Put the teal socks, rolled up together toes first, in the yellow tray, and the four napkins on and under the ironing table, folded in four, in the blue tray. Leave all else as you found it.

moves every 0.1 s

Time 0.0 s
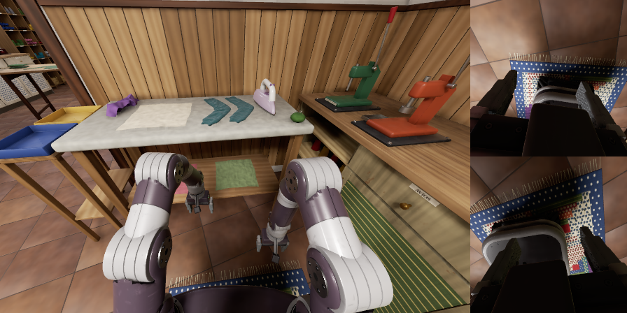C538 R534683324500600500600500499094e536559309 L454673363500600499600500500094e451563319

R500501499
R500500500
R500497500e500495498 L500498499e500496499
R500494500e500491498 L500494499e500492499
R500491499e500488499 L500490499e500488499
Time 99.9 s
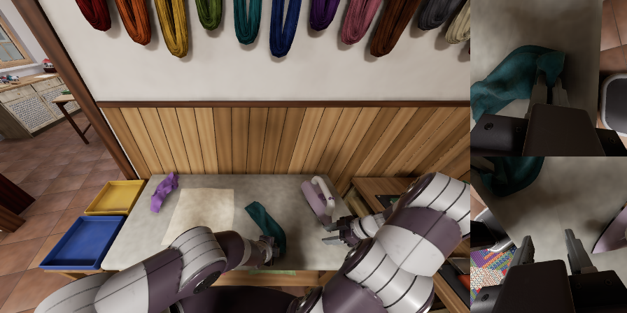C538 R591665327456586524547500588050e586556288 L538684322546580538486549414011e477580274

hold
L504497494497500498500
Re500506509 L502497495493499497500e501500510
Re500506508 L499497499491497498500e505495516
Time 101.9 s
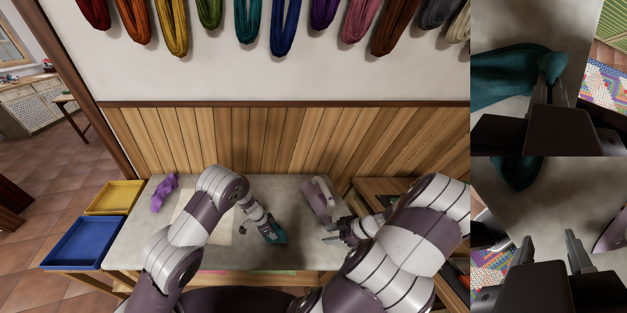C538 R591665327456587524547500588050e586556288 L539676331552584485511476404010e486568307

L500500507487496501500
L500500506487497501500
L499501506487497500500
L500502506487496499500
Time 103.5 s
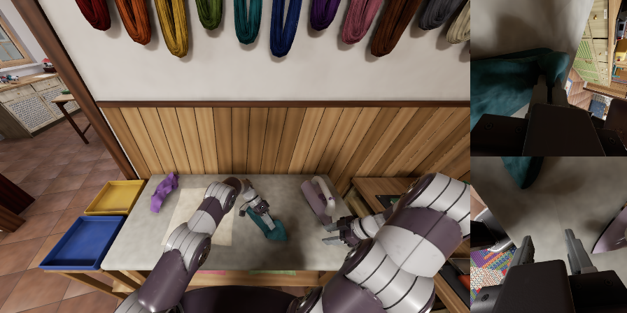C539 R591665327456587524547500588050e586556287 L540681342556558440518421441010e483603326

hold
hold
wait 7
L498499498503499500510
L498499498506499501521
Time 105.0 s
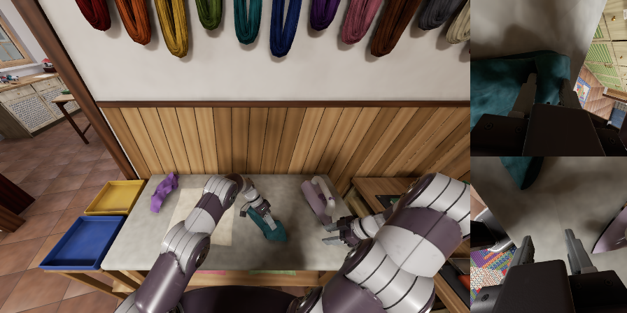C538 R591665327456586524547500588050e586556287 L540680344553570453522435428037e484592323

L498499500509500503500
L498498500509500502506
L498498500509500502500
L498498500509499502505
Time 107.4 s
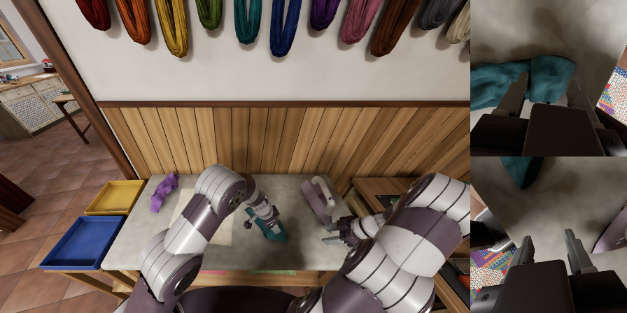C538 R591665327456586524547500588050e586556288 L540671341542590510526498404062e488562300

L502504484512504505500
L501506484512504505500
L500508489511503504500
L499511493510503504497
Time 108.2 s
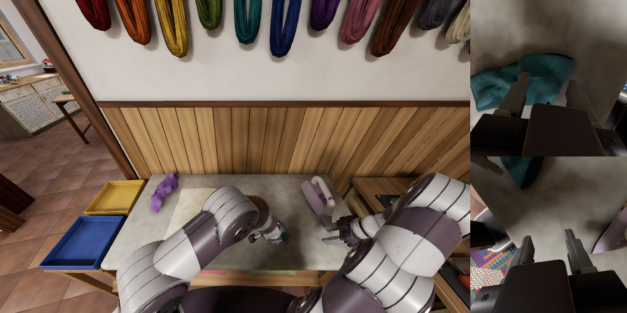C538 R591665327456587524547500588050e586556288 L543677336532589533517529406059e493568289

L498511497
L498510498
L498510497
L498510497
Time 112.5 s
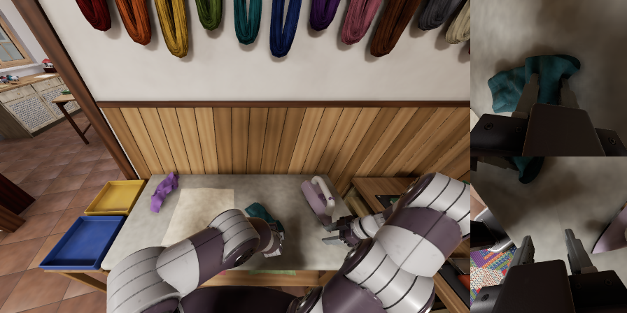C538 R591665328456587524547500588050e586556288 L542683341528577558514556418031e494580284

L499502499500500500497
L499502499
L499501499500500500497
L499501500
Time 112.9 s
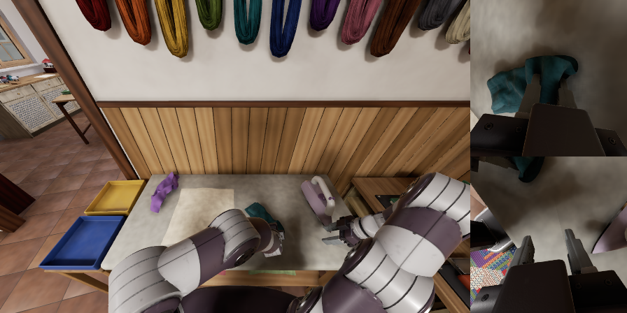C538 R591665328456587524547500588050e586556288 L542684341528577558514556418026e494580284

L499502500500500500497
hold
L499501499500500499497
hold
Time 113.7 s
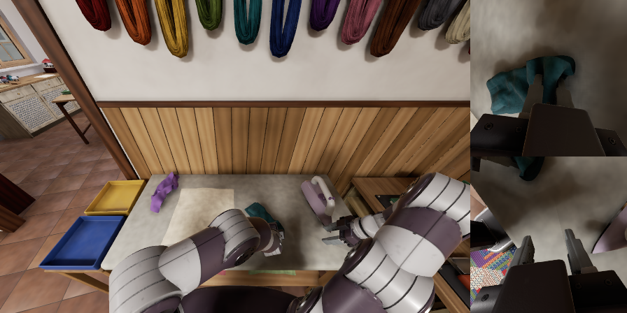C538 R591665328456587524547500588050e586556288 L542684342528577557515556418020e494581285

hold
L499501499
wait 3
L499502499
hold
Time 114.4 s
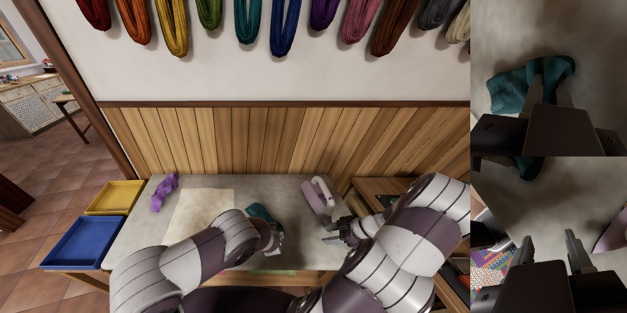C538 R591665328456587524547500588050e586556288 L542684342528577557515556418020e494581285

L499501499
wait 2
L499502499500500500497
hold
L500501499500500500497
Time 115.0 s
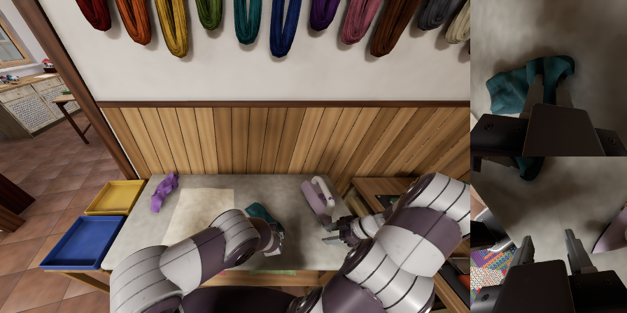C538 R591665328456587524547500588050e586556288 L542684342528577558515556418018e494581285

hold
L499501499500500500497
hold
L499501499500500500497
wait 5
Re501506509 Le504504510
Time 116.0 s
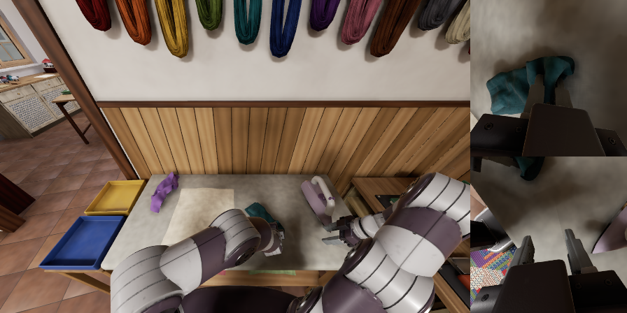C538 R591665328456587524547500588050e586556288 L542684342528577558515556418017e494581285

Re500506509 Le508501513
Re500507509 L499502499e511499515
Re499506509 Le512498516
Re499506509 Le512498516
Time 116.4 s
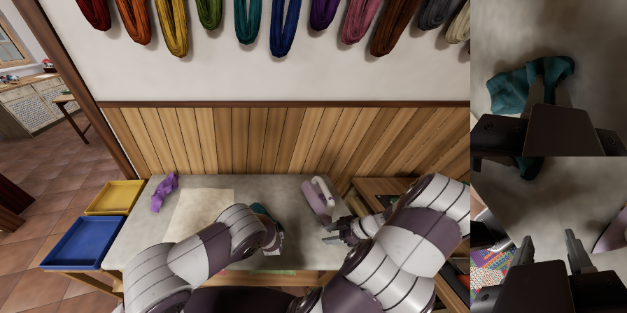C538 R591665328456586524547500588050e586557288 L542684342528577558514556418017e498579287

Re499506509 Le511499516
Re500506509 Le510500515
Re500506509 Le509501515
hold
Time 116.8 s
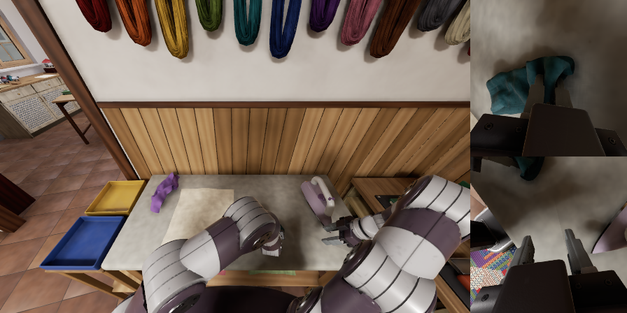C538 R591666328456587524547500588050e586558288 L542685342528577558514556418017e503577290

hold
hold
hold
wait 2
L498499499495498499500
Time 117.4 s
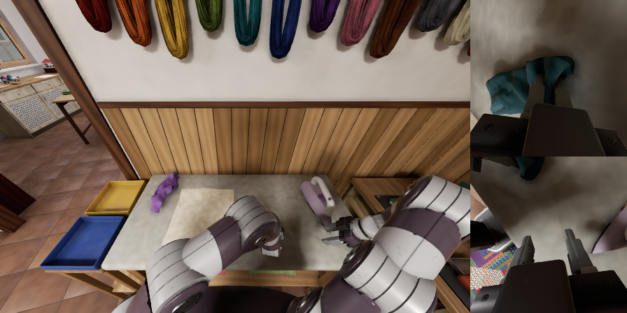C538 R591666328456587524547500588050e586558288 L542685342528577557515555418017e503577291

L498496500489496498500
L498495501487495497500
L497495501487495497497
L497495500487495497500
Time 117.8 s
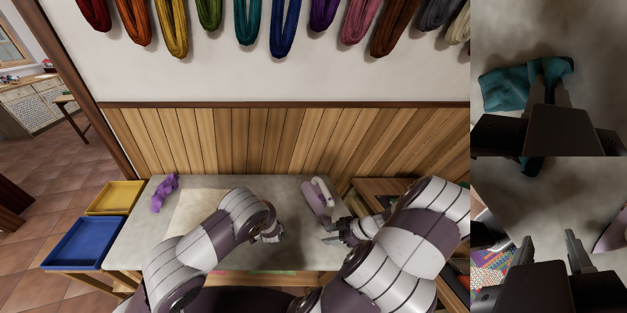C538 R591666327456587524547500588050e586558287 L542683343528586544523538410016e499572293

L496496498487496497497
L494497499487496497500
L495497501488496496497
L495499502489496496500
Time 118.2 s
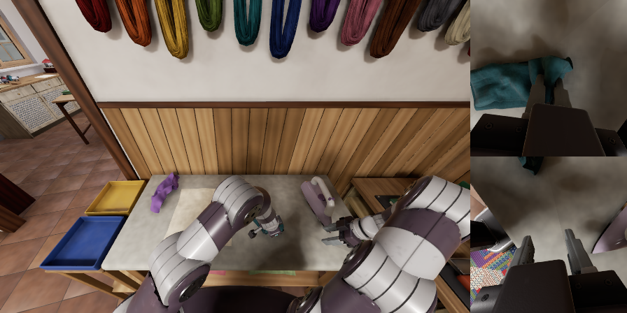C538 R591666327456587524547500588050e586558287 L541681344530591529530520407015e496569298

L493499502488496497500
L492500501487496497497e488509520
Re503504511 L492499502487495496500e487511519
L494497503488495495500e487511519
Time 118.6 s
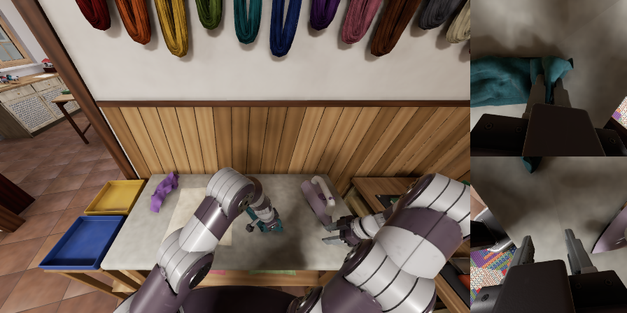C538 R591665327456587524547500588050e586556287 L539678346534593514537500407014e493567303

L496496504488496494500e488512521
L495498504488496494500e489515522
L494499504488496494500e489517521
L494500504488496494500e489519521
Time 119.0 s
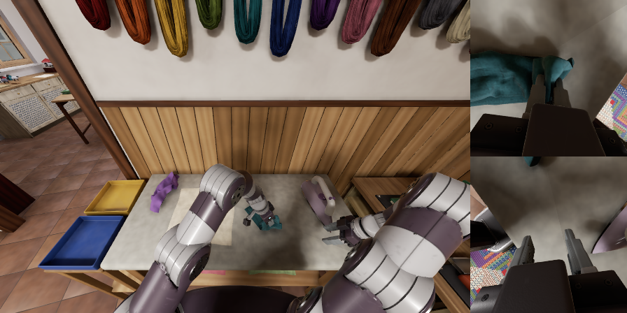C538 R591665327456587524547500588050e586556287 L537677348540592501541483411014e488569309

L494500504488496494497e490520522
L494499504488495494500e490521522
L494500504489495493500e489523521
L494501504489496493500
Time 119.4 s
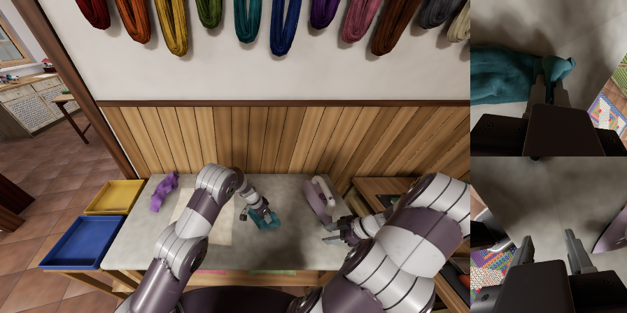C538 R591664327456586524547500588050e586556287 L535677351549586487545461420014e483573315

L494501504489496493500
L494502504488496493500
L494504503488495493500
L494504503489495493500
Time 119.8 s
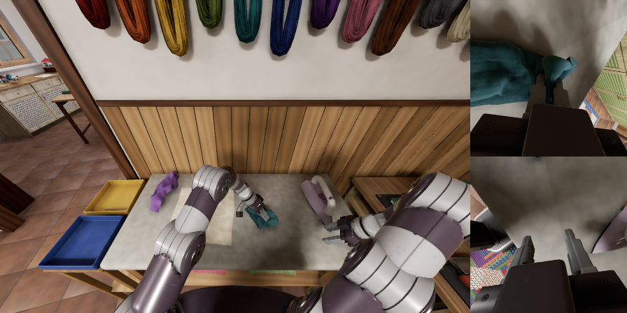C538 R591664327456587524547500588050e586556287 L533678353559577476546444431014e479580321

L495504503489496492500
L495504503490497492500
L494504503489497492500
L494504503489498492500
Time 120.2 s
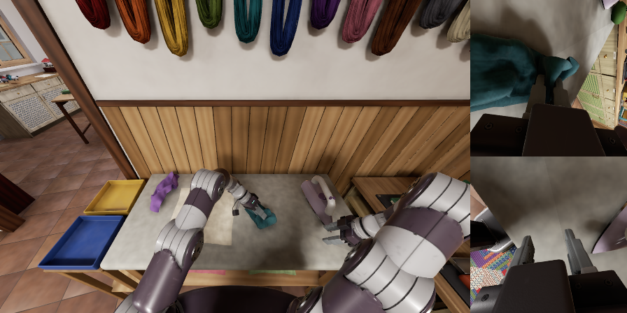C538 R591664327456587524547500588050e586556287 L531679355568565467541428444014e475588326

L495504502490499492497
L496502501493500494500
L497501499497500497500
hold
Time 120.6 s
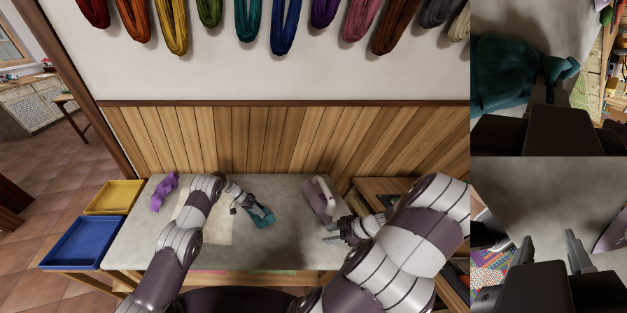C539 R591664327456587524547500588050e586556287 L530680356572557462536421450013e472596329

hold
hold
hold
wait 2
L499499498502500502510
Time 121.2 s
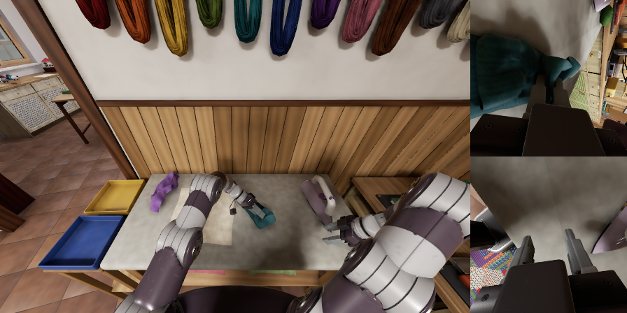C539 R591664327456587524547500588050e586556287 L530680357572557462536421450013e472596329

L499499498505500504521
L498498499509500506500
L497497500512500508506
L498498500511500508500
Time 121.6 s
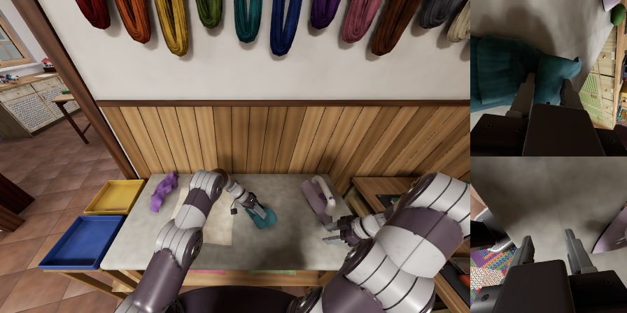C539 R591664327456587524547500588050e586556287 L530680357568566468542429443040e474589327

L498498500509500506506
L498498500508500505500
L498498500508500505506
L498498500508500505500
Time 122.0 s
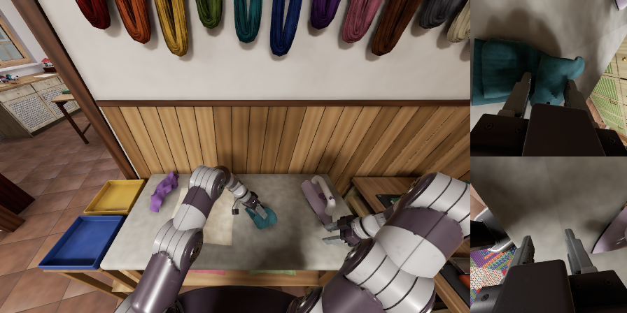C539 R591664327456587524547500588050e586556287 L529679358561577478548443433052e475582323

L498498500508499505505
L498498500508499505500
L498498499508500504503
L498496498508500504500
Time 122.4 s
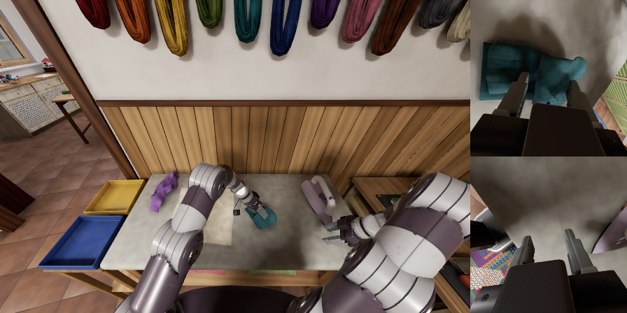C538 R591664327456586524547500588050e586556287 L528678359555583488552455428060e477577320

L498492498509499504503
L499491498509499504500
L500490497509499504500
L500489496510499505500
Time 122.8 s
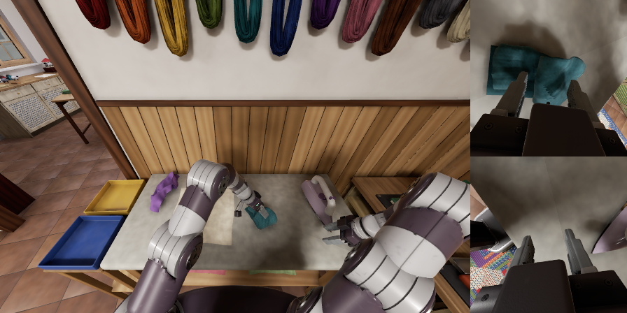C538 R591664327456587524547500588050e586556287 L528674359549587500556468423063e478570315

L501488494511500506500
L502488494512500507500
L502489494511500507503
L501494495507500504500
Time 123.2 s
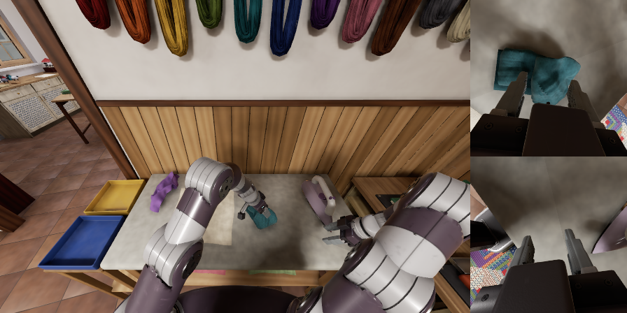C538 R591664327456586524547500588050e586556287 L529669358541590515558487420066e481562307

hold
hold
hold
hold
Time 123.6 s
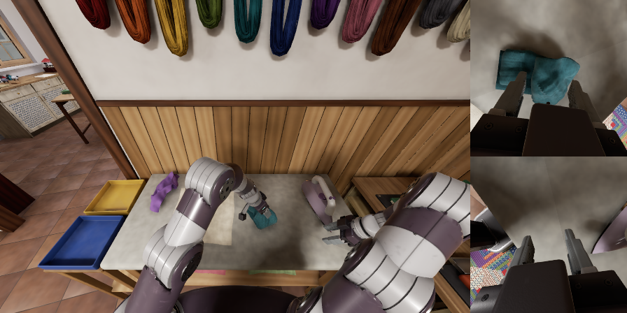C538 R591664327456587524547500588050e586556287 L529668358539590517559490420066e482562306

hold
hold
L500502492505501501497
L502504487509503503500
L503504485510503504500
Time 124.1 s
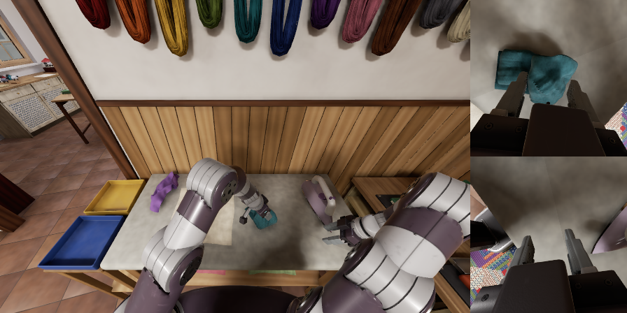C538 R591664327456587524547500588050e586556287 L531669355537590523557498418063e483561304

L502505485510503504500
L502505486510503503500
L501505487510503503500
L498509488510503505500
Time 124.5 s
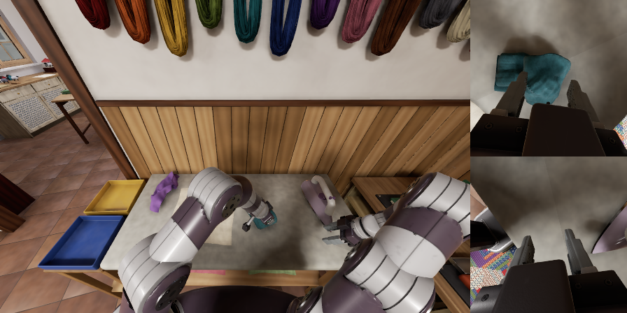C538 R591664327456586524547500588050e586556287 L533669352534588534553511416063e485561297

L497514491509503508500
Re502506509 L498516495508503509500e512520503
Re502506510 L499516497508502508500e511521504
L499515497505501506500e511517506
